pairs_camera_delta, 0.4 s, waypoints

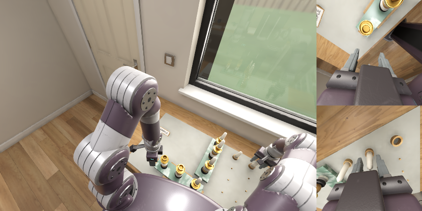R 603 351 789, 0 68 73, 62 58 -53, 41. L -26 270 672, -1 68 74, -6 74 -68, 60. Base. Camera 897, 0 -68 -74

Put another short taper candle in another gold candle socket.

R: position x=+0 y=+5 z=+5 rotation rx=+0.1 ry=+0.1 rz=-0.1 | L: position x=+0 y=+0 z=+0
